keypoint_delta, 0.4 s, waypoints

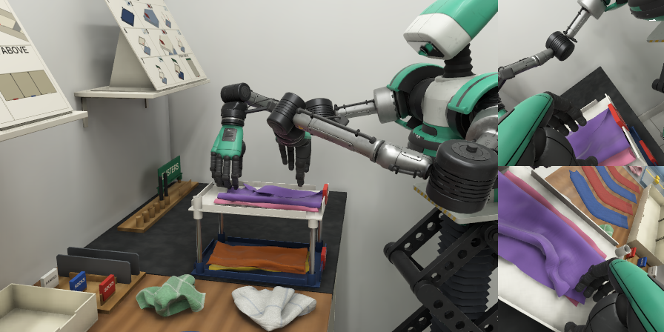R -35 355 1250, 5 97 25, -22 25 -94, 43, tips 14 18 124, 21 76 125, 4 76 126, -13 76 122, -28 78 109. L 119 298 1089, 7 96 26, -19 27 -94, 44, tips 14 -17 124, 21 -76 125, 4 -76 125, -13 -76 121, -27 -79 109. Base. Camera 556, 0 25 97, 100 0 0

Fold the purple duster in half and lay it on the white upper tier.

R499484502504503491503499500t500501500i500498500m500499500r500499500l500500500 L503500525507498492508507482t501497500i500502500m500502500r500500500l500501500 B500501500
